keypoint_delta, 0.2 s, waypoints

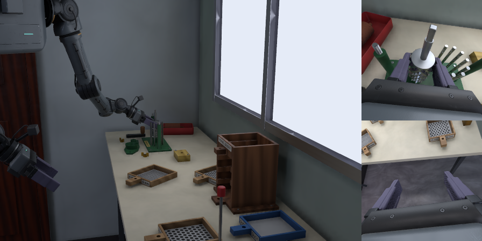R -362 418 1043, 70 67 25, 34 0 -94, 94. L -138 501 2025, 86 50 12, 13 1 -99, 50. Base. Camera 1408, 0 23 97, 100 0 0

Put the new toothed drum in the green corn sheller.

L500501500502500487498500513
